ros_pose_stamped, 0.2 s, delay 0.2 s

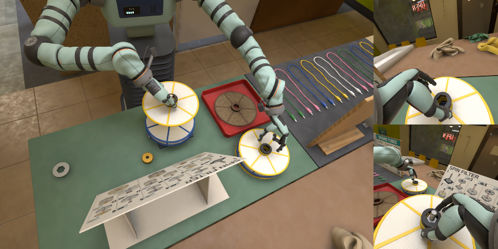R 555 24 192, -15 48 -87, 96 30 0, 28, tips 14 10 105, 13 64 105, 5 38 53. L 756 352 99, 32 -38 -86, -77 -64 0, 41, tips 12 -3 105, 12 -76 105, 5 -37 62. Base. Camera 1002 -94 772, -50 21 -84, 27 96 9
right_pose: {position: {x: 0.5547, y: 0.0240, z: 0.1922}, orientation: {x: -0.574, y: -0.777, z: -0.153, w: 0.209}}
right_gripper: {position: 0.0277}
right_thumb: {thumb_x: 0.0138, thumb_y: 0.0104, thumb_z: 0.1048}
right_index: {index_x: 0.0128, index_y: 0.0640, index_z: 0.1052}
right_middle: {middle_x: 0.0054, middle_y: 0.0375, middle_z: 0.0528}
left_pose: {position: {x: 0.7559, y: 0.3519, z: 0.0994}, orientation: {x: 0.875, y: -0.408, z: 0.236, w: 0.110}}
left_gripper: {position: 0.0411}
left_thumb: {thumb_x: 0.0124, thumb_y: -0.0026, thumb_z: 0.1047}
left_index: {index_x: 0.0125, index_y: -0.0758, index_z: 0.1053}
left_middle: {middle_x: 0.0054, middle_y: -0.0367, middle_z: 0.0622}
base: {forward: 0.0000, left: 0.0000, turn_left: 0.000}

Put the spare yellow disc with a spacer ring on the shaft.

right_pose: {position: {x: 0.5549, y: 0.0232, z: 0.1450}, orientation: {x: -0.574, y: -0.777, z: -0.154, w: 0.209}}
right_gripper: {position: 0.0123}
right_thumb: {thumb_x: 0.0137, thumb_y: 0.0303, thumb_z: 0.1018}
right_index: {index_x: 0.0150, index_y: 0.0444, index_z: 0.1004}
right_middle: {middle_x: 0.0054, middle_y: 0.0375, middle_z: 0.0527}
left_pose: {position: {x: 0.7560, y: 0.3518, z: 0.0992}, orientation: {x: 0.875, y: -0.408, z: 0.236, w: 0.110}}
left_gripper: {position: 0.0415}
left_index: {index_x: 0.0124, index_y: -0.0759, index_z: 0.1053}
left_middle: {middle_x: 0.0054, middle_y: -0.0370, middle_z: 0.0619}
base: {forward: -0.0001, left: -0.0001, turn_left: 0.000}
